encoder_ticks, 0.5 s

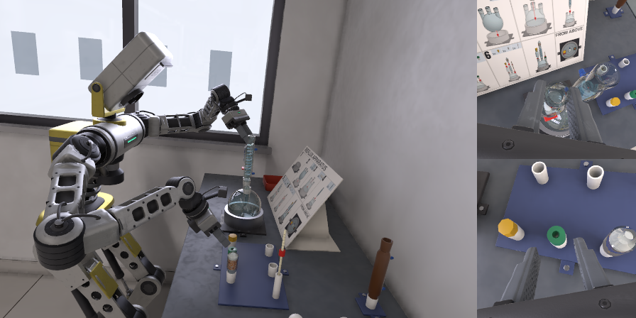R joints 48 65 -52 127 -124 66 33, 456 -207 99, 56 27 -79, 43 -90 0, 40. L joints 88 43 -55 110 -107 88 36, 509 129 318, 62 -30 -73, -44 -90 0, 25. Torso joints 335. Base. Camera 499 -1000 579, -2 96 -29, 99 5 9
2589,2788,1459,3495,638,2797,2421,40,3054,2537,1420,3299,833,3047,2454,25,335,0,0,2048

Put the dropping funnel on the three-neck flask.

2588,2788,1460,3495,638,2796,2421,40,3036,2544,1415,3313,820,3034,2459,0,335,0,0,2048
